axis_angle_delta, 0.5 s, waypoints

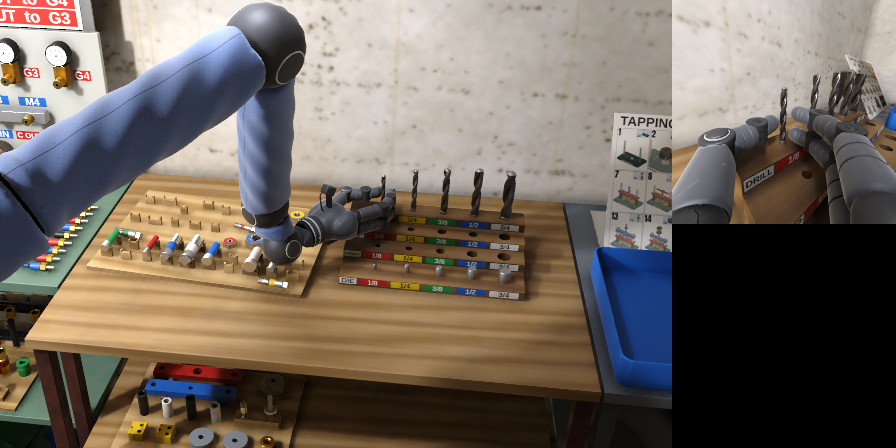R 237 -1174 105, 2 -100 3, -100 -2 -2, 14, tips 0 -19 177, 15 18 178, -15 17 178. Base. Camera -827 -118 967, 64 -56 -53, -66 -76 1

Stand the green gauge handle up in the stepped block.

position: 0.0 2.9 1.4; gripper: 1.6; thumb: 0.0 -0.1 0.0; index: 0.0 0.0 0.0; middle: 0.0 0.1 0.1
base: 0.0 0.0 0.0
